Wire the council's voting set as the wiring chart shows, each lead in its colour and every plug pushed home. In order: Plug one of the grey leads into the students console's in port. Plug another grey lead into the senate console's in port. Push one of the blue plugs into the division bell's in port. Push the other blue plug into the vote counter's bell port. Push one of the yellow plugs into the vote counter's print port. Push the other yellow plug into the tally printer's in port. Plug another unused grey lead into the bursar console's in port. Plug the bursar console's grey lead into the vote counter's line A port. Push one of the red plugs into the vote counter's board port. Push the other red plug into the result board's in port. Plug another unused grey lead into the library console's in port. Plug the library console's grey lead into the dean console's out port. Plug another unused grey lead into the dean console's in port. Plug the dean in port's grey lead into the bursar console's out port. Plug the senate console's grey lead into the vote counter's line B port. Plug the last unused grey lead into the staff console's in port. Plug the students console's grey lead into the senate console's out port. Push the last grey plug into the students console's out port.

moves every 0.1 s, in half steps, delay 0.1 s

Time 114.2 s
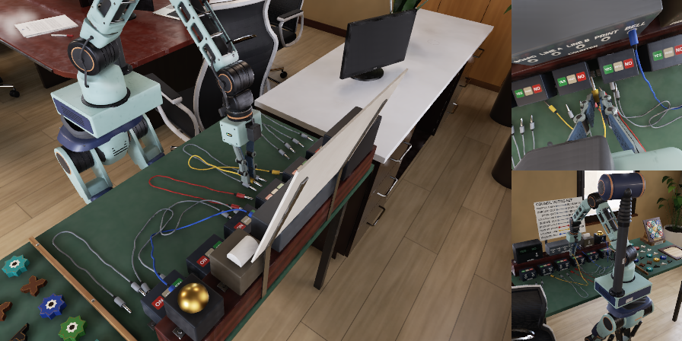C542 R499669433514598489438500422012e437547486

R508500443
R519502463
R521500479
R517500488
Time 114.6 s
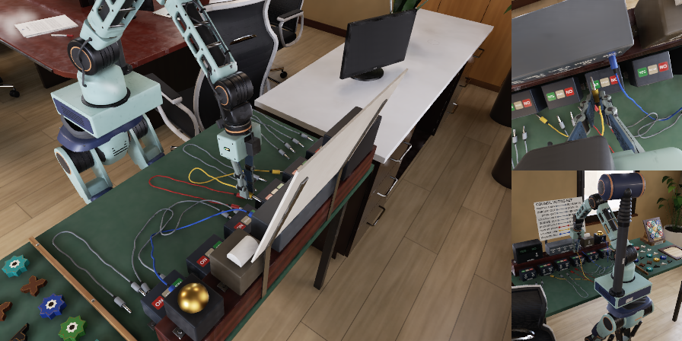C542 R500669420513598489438500422012e439551479

R508500494
R503500497
hold
hold
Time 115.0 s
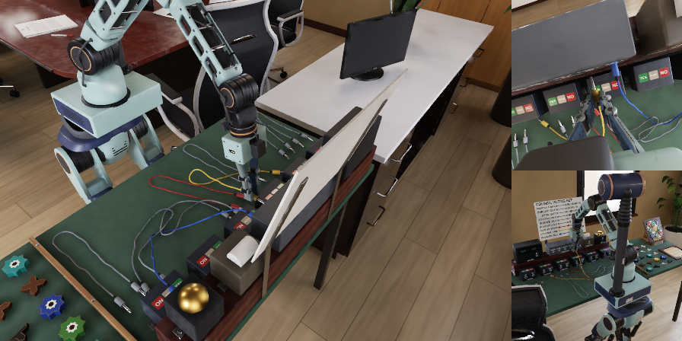C542 R502669419514598488438499422012e441552478

R507500496501500499500
R514498491
R517500486
R518500484
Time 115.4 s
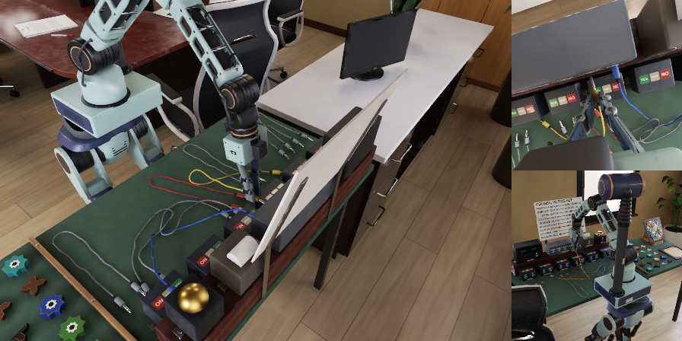C542 R504669418514598489438500422012e441553477

R524500481
R529500478
R534500474
R535500473
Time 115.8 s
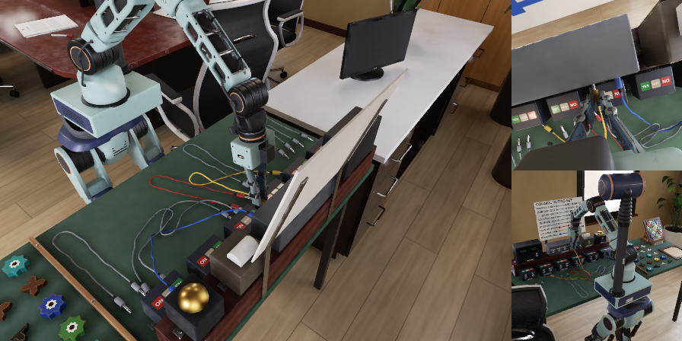C542 R508668414513599489438500422012e444557475

R534500474
hold
R513498490
R506500497
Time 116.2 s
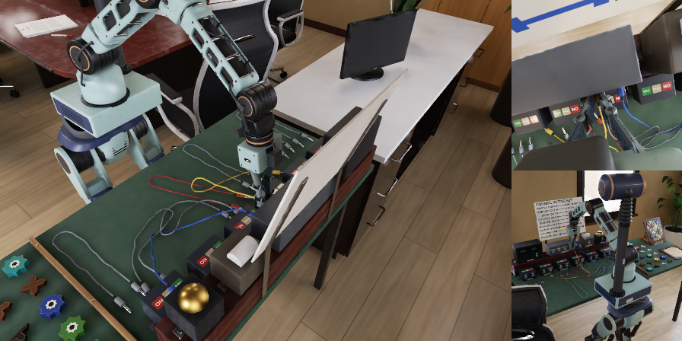C542 R511669412512599491438500422012e447561472

R504498499
hold
R506498497
hold
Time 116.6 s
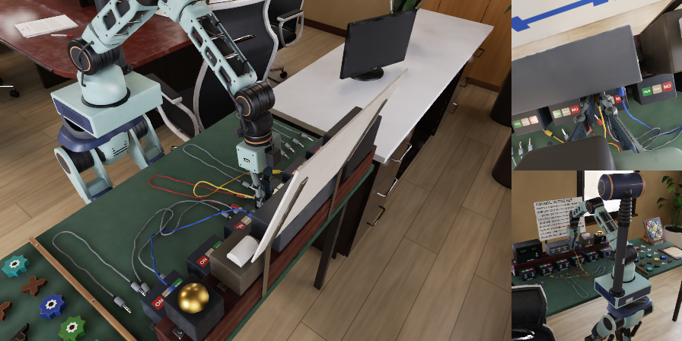C542 R511669412513599490438500422012e446560473

hold
hold
R501498499
R499498501497500497510
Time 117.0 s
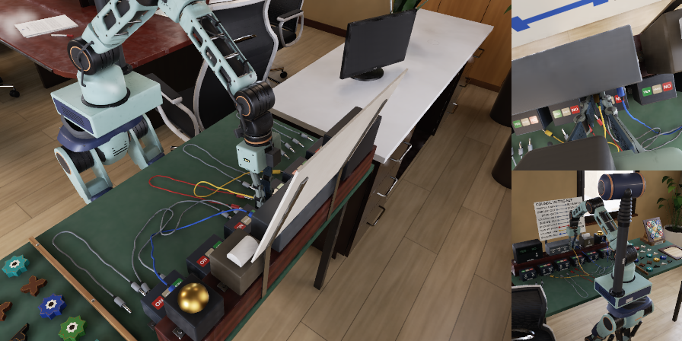C542 R511669412513599490438500422012e446560473

R497498503
hold
hold
R500498500
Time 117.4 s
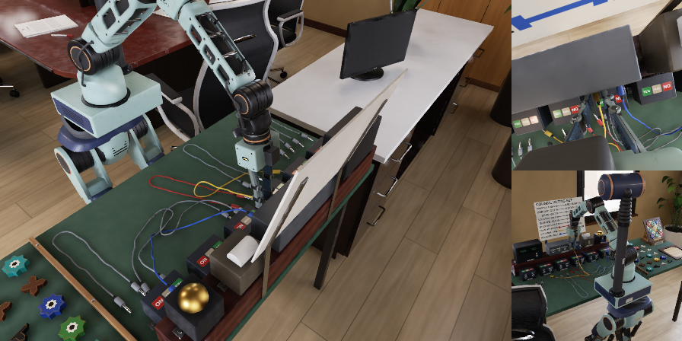C542 R510668412514598488438500422022e445558474

R497480503e499492510
R497464509
R506466531500496500500
R516480552500490500500
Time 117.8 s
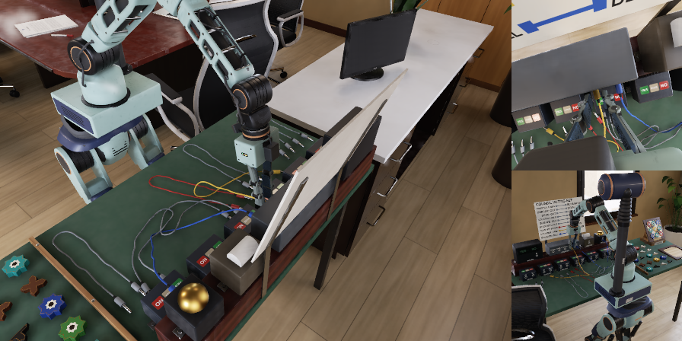C542 R510664413514598489438500422022e444556476

R524492576500482500500
R527500590500474500500
R527510593501468501500
R524518587501466501500
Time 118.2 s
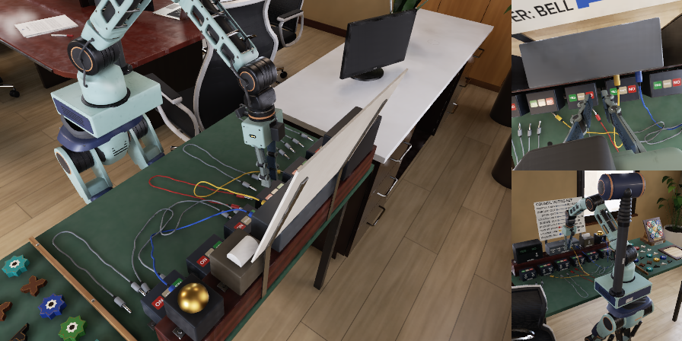C542 R515662429516598490449500414022e442552483

R521522582500466500500
R518526585500464500500
R518532585501464499500
R518540582503466500500
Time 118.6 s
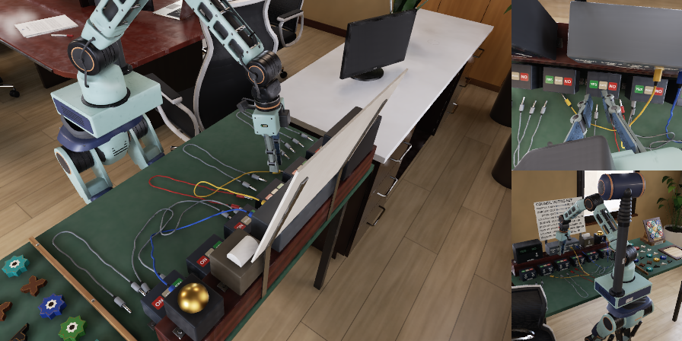C542 R520667448517598495474499404022e443551488

R515548585501470501500
R512550582500474500500
R509548573500482500500
R508542555
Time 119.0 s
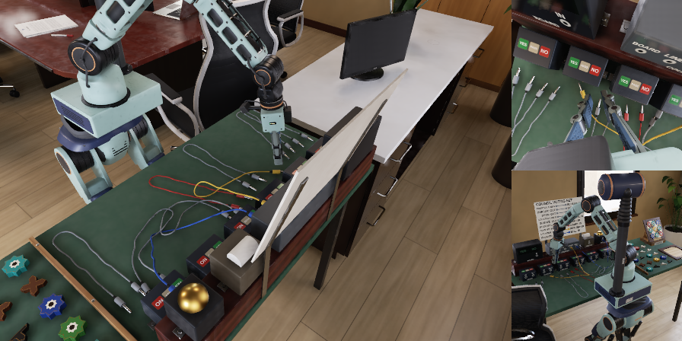C542 R523677467518598499497500400022e447553491

R505534541501498499500
R502524530
R502512516
hold
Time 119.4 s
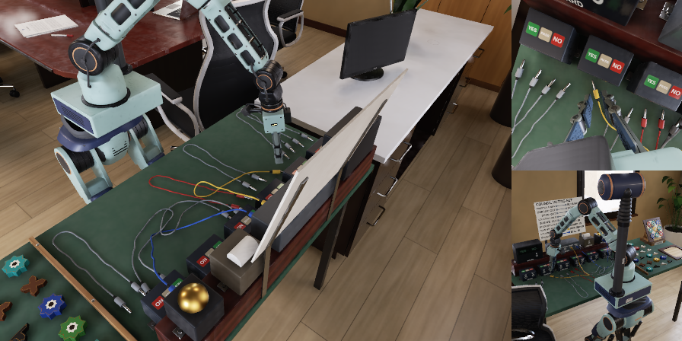C542 R525684477518598500501500400022e450556494

hold
hold
R494514500
R489530503
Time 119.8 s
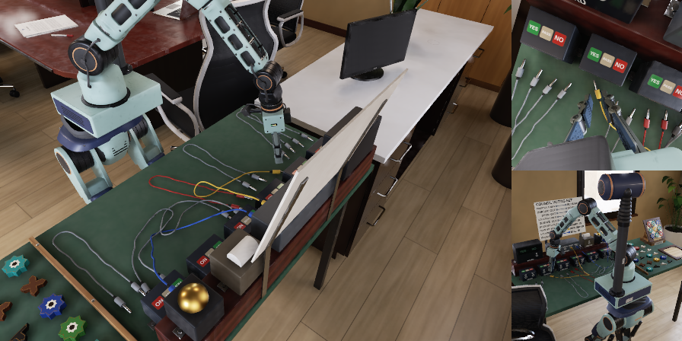C542 R524686477519598500501500400022e451557494

R489546503499498501500
R493550502
R496552501
R497544500
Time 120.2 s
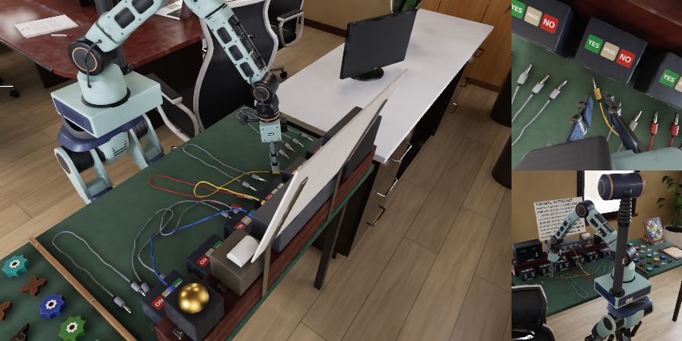C542 R523695478518598500501499400022e454560493

R500526500
R500510500
hold
hold
